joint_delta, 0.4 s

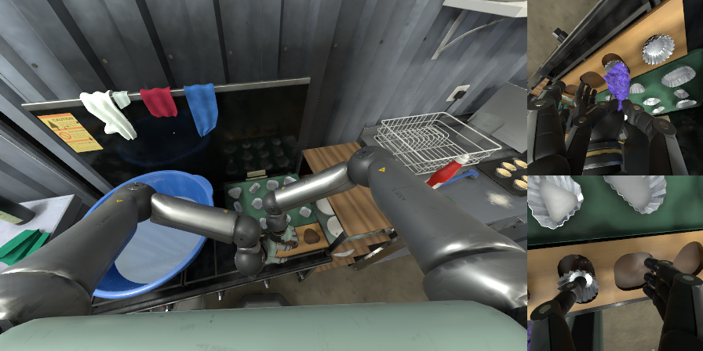R joints 76 9 -126 93 -63 -19 -104, 403 -95 738, 3 -17 -98, 17 -97 17, 85, tips 0 -52 145, 23 50 147, 0 50 146, -23 50 147. L joints 61 17 -105 121 -70 -65 64, 359 -29 843, 45 -24 -86, 49 87 1, 0, tips 0 17 145, 23 -77 145, 0 0 146, -23 -77 145. Torso joints 801. Base. Head -2 50. Camera 132 -2 1523, 64 -2 -77, -3 -100 0

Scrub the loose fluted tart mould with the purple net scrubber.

R499498499497498500501499t500501500i500500500m500501500r500500500 L524481503517433518582500t500485494i500501500m500520489r500500500 B500500500
